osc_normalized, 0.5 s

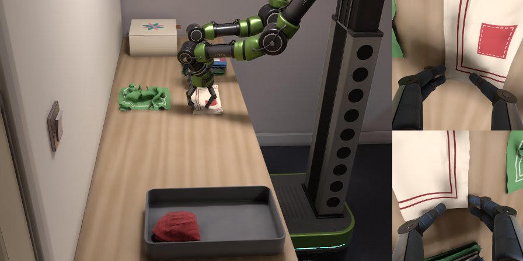R 500 -181 32, 25 1 -97, 97 -3 25, 44, tips 0 -31 145, 12 30 146, -12 30 146. L 507 35 31, 9 0 -100, -100 0 -9, 44, tips 0 31 145, 12 -30 146, -12 -30 146. Base. Camera 669 1728 914, -7 -86 -51, -100 8 1

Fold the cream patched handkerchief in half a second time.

[0.116, 0.000, 0.228, 0.008, -0.183, -0.014, 0.29, 0.000, 0.000, 0.000, 0.000, 0.000, 0.000, 0.000, 0.000, 0.000, 0.115, -0.002, 0.220, -0.076, -0.226, 0.045, 0.30, 0.000, 0.000, 0.000, 0.000, 0.000, 0.000, 0.000, 0.000, 0.000, 0.000, 0.000, 0.000]
